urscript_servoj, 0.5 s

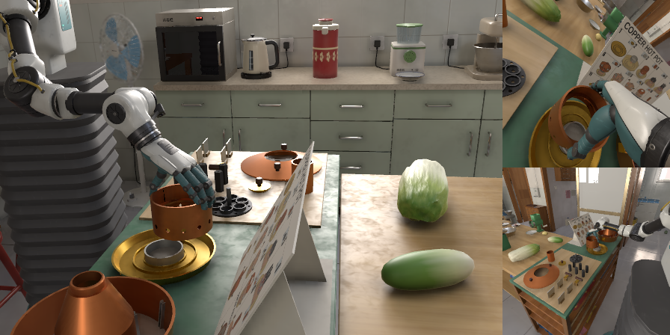R joints 20 47 65 42 -55 2, 485 -623 128, 0 0 -100, 94 -34 0, 96, tips 15 -24 117, 21 116 118, 4 116 120, -13 113 119, -28 107 100. Torso joints 444. Base. Camera 655 -1599 567, -2 93 -36, 100 0 -4
servoj([0.3552, 0.8167, 1.1290, 0.7244, -0.9590, 0.0381])
rq_move(0)
set_thumb([0.015, -0.024, 0.117])
set_index([0.021, 0.116, 0.118])
set_middle([0.004, 0.116, 0.120])
set_ring([-0.013, 0.113, 0.119])
set_little([-0.028, 0.107, 0.100])
set_torso([0.444])
set_base([0.000, 0.000, 0.0000])

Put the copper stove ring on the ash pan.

servoj([0.3520, 0.8182, 1.1395, 0.7206, -0.9647, 0.0455])
set_thumb([0.011, -0.005, 0.122])
set_index([0.019, 0.094, 0.125])
set_middle([0.005, 0.104, 0.122])
set_ring([-0.010, 0.103, 0.121])
